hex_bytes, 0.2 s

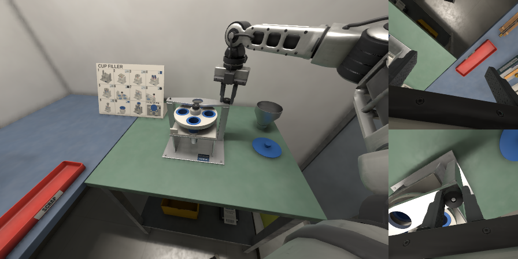R 130 240 469, 0 100 1, 91 0 -41, 28. L -262 -16 77, 0 100 0, -93 0 -37, 110. Base. Head -22 40. Camera 458, 0 64 77, 100 0 0

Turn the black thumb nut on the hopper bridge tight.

7FC7FE8007FF7FFCFDCDF800800800800800800000800800800800800
